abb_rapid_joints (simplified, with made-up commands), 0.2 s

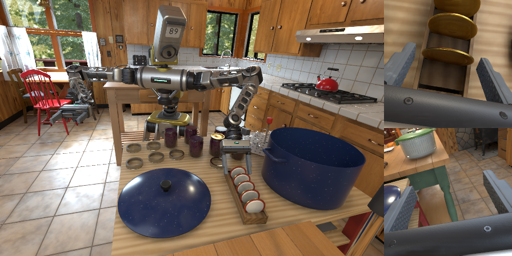R joints 99 75 -122 122 -38 -36 -56, 535 -258 179, 96 29 -4, 29 -96 0, 88. L joints -52 115 23 102 -138 32 84, 536 442 51, 68 18 -71, 25 -97 0, 82. Torso joints 396. Base. Camera 1146 347 482, -90 -13 -41, -17 98 5
T_ROB_R: MoveAbsJ [98.6,75.1,-121.6,122.0,-38.1,-35.8,-56.4], v10, fine, tool0;
T_ROB_R: g_MoveTo 88.0;
T_ROB_L: MoveAbsJ [-52.3,115.3,22.7,101.9,-137.6,31.9,84.0], v10, fine, tool0;
T_ROB_L: g_MoveTo 81.5;
Set_torso [396.3];
Set_base [0.0,0.0,0.0];

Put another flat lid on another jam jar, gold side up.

T_ROB_L: g_MoveTo 58.5;
Set_base [0.1,0.0,0.0];
